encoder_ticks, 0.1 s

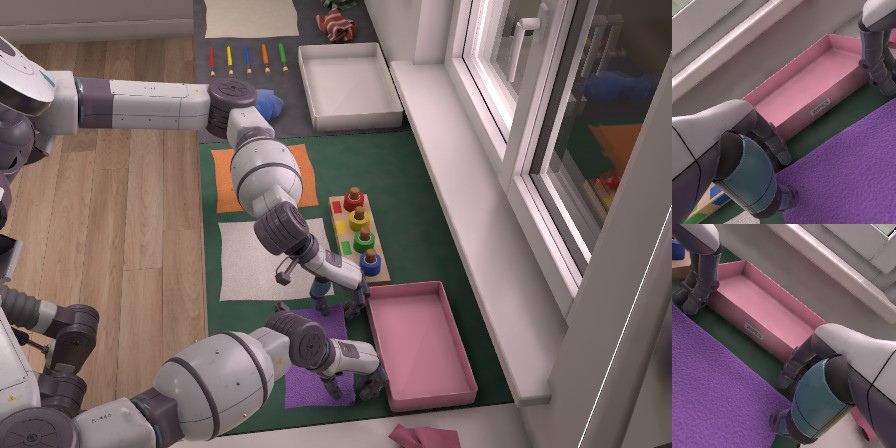R joints 127 64 -100 105 66 -49 38, 804 -324 29, 1 0 -100, 98 22 1, 30, tips 22 33 153, 30 83 154, 6 84 154. L joints 114 18 -84 98 42 -86 79, 791 -122 29, 1 0 -100, -100 0 -1, 30, tips 22 -33 153, 30 -83 154, 6 -83 154. Torso joints 284. Base. Camera 675 -1175 1287, 7 72 -69, 100 -6 4
3495,2778,908,3240,2795,1490,2482,30,22,33,153,30,83,154,6,84,154,3346,2252,1090,3163,2528,1066,2950,30,22,-33,153,30,-83,154,6,-83,154,284,0,0,2048

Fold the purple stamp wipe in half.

3490,2778,908,3239,2790,1494,2484,30,22,33,153,30,83,154,6,84,154,3342,2252,1089,3162,2524,1069,2951,30,22,-33,153,30,-82,154,6,-82,154,284,0,0,2048
